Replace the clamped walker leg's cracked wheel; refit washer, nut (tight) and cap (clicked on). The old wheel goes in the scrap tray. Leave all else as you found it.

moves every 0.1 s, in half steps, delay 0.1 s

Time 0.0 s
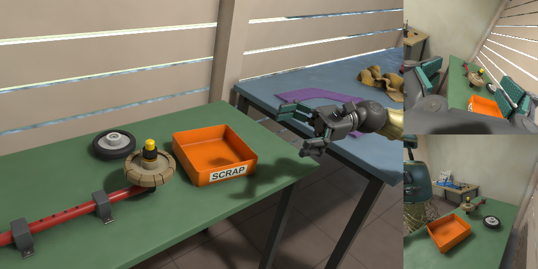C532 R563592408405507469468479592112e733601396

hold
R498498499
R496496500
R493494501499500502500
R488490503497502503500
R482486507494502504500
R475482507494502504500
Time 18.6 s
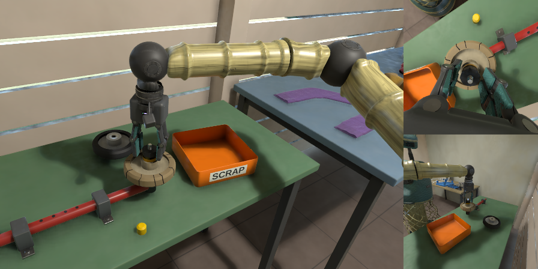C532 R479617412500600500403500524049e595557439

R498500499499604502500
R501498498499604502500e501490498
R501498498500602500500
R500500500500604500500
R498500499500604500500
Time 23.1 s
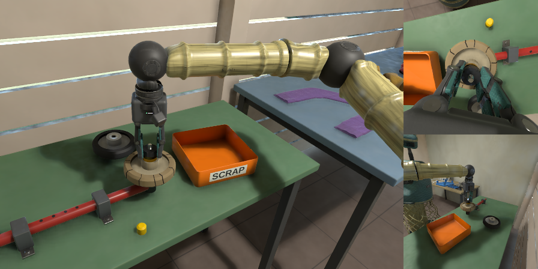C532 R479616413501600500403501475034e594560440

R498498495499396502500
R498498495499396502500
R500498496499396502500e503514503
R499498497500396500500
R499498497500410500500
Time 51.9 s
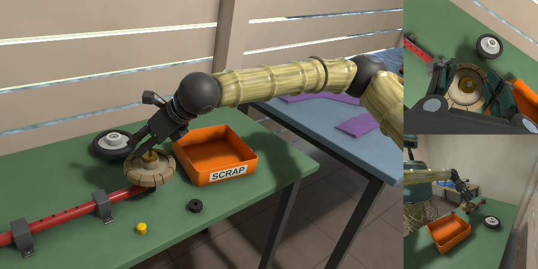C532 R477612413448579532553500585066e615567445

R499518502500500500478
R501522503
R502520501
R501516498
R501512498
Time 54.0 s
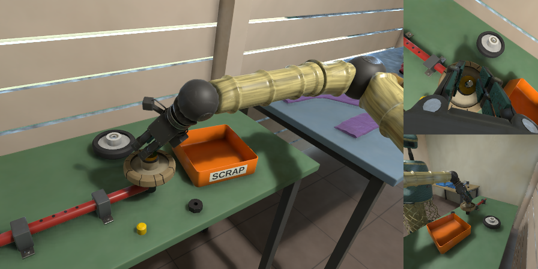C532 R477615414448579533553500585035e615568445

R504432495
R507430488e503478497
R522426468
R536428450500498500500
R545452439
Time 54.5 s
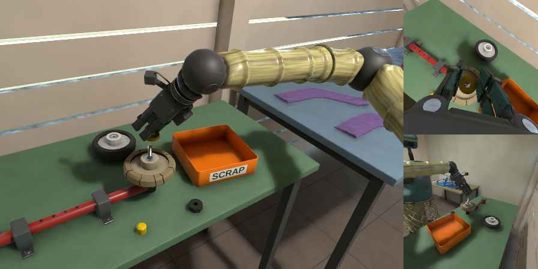C532 R479598411448579532553500585035e616561444

R547484435501498498500
R543522440501496498500
R538554447
R532580455498496499500e506534507
R526594465e501544507
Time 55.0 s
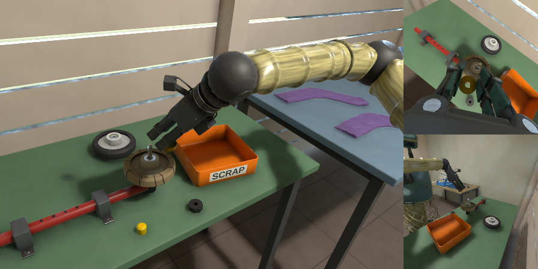C532 R491597395447579532551499586035e619558444

R519602475498496499500e501546507
R512602481e499548508
R508604486500496500500
R507604490
R505602493500498500500
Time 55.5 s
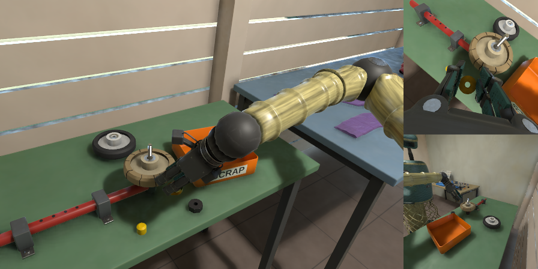C532 R496624389447579530548500588035e619570446

R504596495500498500500
R502578496
R501554498e497536501
R501532498e503524503
R500518500
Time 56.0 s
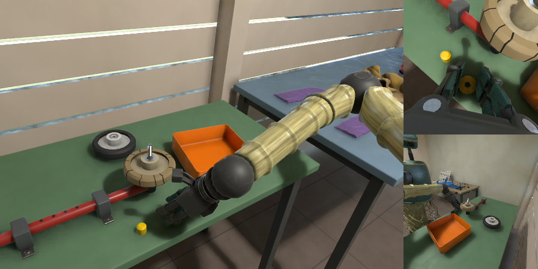C532 R496646388446579529547500588035e617581446

R498506499
hold
R501504498
hold
R501504498500498500518
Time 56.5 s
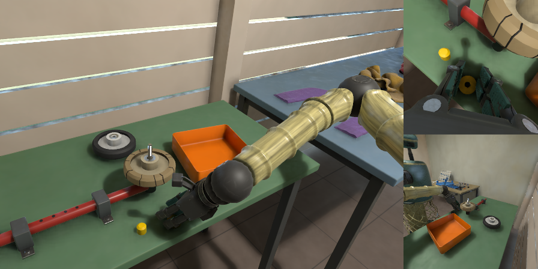C532 R496648388446579529547500588035e617582446

hold
hold
hold
R500500500
R500488500
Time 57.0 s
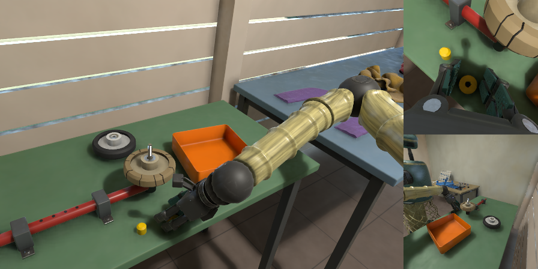C532 R497649387446579529546500589053e618582446

R500470500
R498440499500502500500
R497416501500502500503
R497404501500502500500
R496398505500504500500e504454495
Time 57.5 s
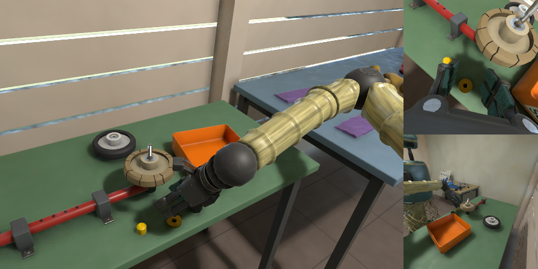C532 R496635388446579529547500588056e619576446

R494396508e504458495
R490398513500504500500e502458494
R483400519e500458494
R478406526500504500503
R472424536502504501500
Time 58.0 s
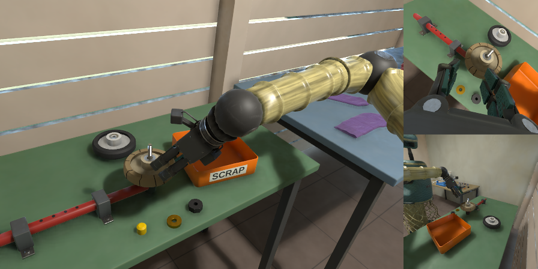C532 R493607392446579531550500587056e620564445

R466448544502502501504
R457482556500502500500
R452512562500504500500
R452544562e485528505
R457564556501502503500e485536505
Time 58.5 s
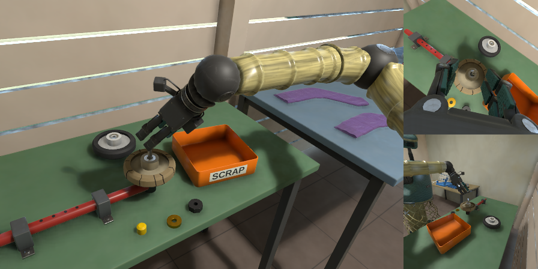C532 R483600406448579532553500585060e618560444

R469570541501502503500e490534504
R482564523e496530505
R492558508e498526504
R499550502e497524503
R501536498
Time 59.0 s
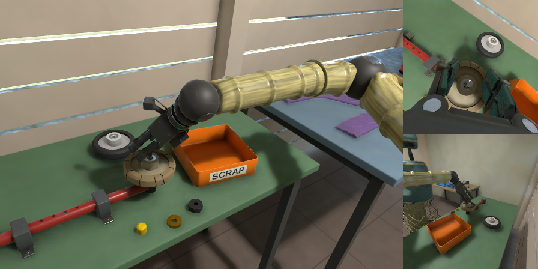C532 R477617414447578533553500585060e615568445

R501522498
hold
hold
R501498498500500500460
R499500497500500500460
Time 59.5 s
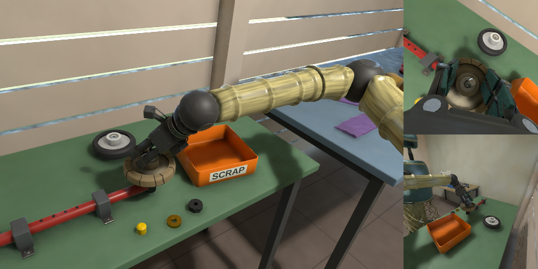C532 R477621414447578533553500585060e615571445

R499500497500500500460
R500500500500500500490
R500500500500500500490
R500500500500500500490
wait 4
R499484497
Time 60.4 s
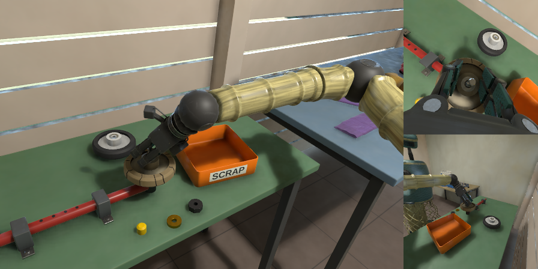C532 R477621414447578533553500585045e615571445

R499466497
R501444498
R501430498
R501422498
R501424498e496476494
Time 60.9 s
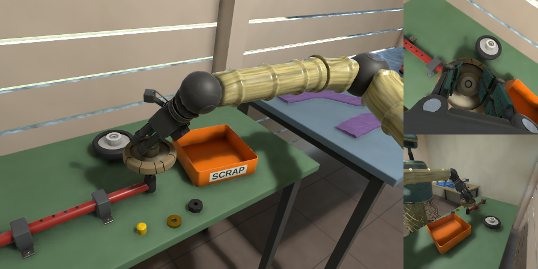C532 R477609414447578533553500585045e616566445

R500426500e496478494
R503430503
R519444517502504501500
R539462536502508501500
R558480557500510500500
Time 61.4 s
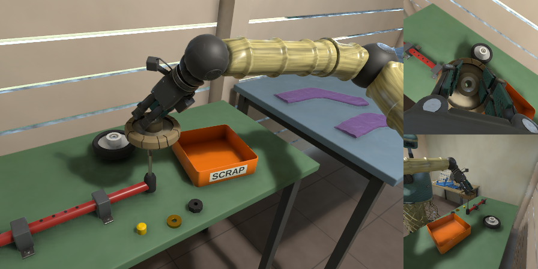C532 R480592416448578535555500584045e617559444

R573492570500512500500
R579500575500514500500e585520504
R579508575500516500500e582528502
R577516576501518498500e578530500
R575524573501518498500
